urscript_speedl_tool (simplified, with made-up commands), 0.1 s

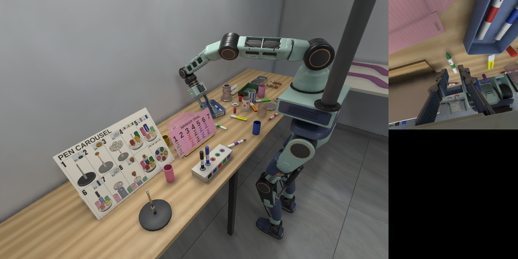R 44 650 1042, 46 78 -43, 69 -1 72, 28. Base. Camera 1491, -5 60 80, 100 8 0

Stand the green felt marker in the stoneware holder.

speedl(in_tool([0.000, 0.000, 0.000, 0.00, 0.00, 0.00]), a=5)
rq_move(203)
set_base([0.000, 0.000, 0.00])
